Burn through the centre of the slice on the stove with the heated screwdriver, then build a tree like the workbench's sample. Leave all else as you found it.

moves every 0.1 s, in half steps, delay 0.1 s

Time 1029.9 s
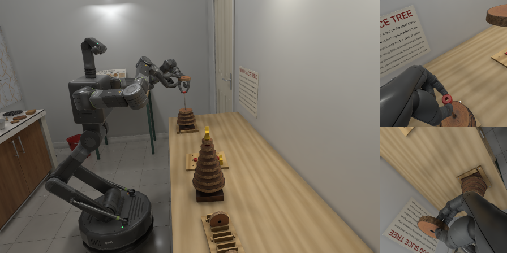C521 R480559613594500534500600500008t515534624i523558625m507556625r490543556l478542551e432562530 L486587655496591460402503518008t515470624i515438625m507456567r490458560l478459554e411581724

L497524499
L497534499
L498552501
L500566500e484528509
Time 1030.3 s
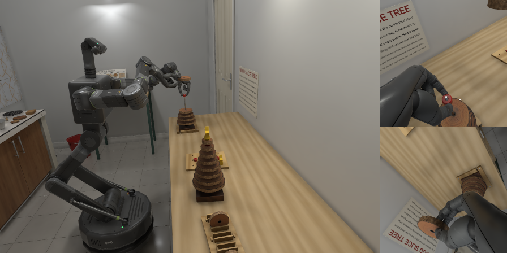C521 R480559613594500534500600500008t515534624i523558625m507556625r490543556l478542551e432562530 L486593655496591460402503518008t515470624i515438625m507456567r490458560l478459554e410584724

L497578499
L497580499
L497566499
L497540499
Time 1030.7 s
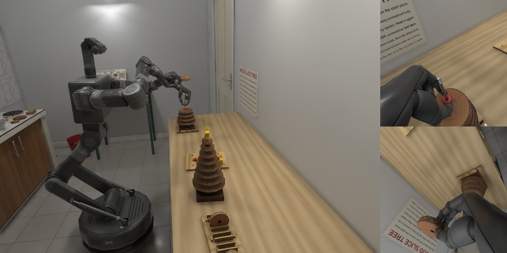C521 R480559613594500534500600500008t515534624i523558625m507556625r490543556l478542551e432562530 L486609655495591460402503518008t515470624i515438625m507456567r490458560l478459554e406591726

L497522499
L499512498t500498500m500500501r500500501l500500501
L499506498t500499500i500501500r500500501l500500501
L497504499t500501500i500499500m500500499r500500499l500500499
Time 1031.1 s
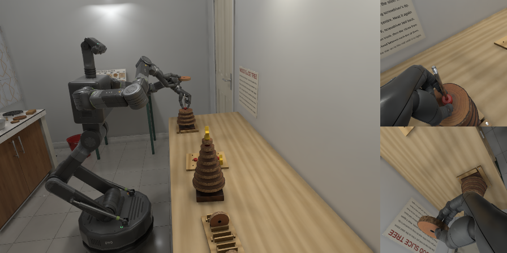C521 R480559613594500534500600500008t515534624i523558625m507556625r490543556l478542551e432562530 L486614655496591460402503518008t515470624i515438625m507456567r490459560l478459554e405594726

Lt500501500i500498500m500500499r500500499l500500499
R497500502 L498496501t500502500i500498500
R496510518 L498486505t500503500i500497500
R497522536 L498472513t500506500i500494500m500500502r500500501l500500501
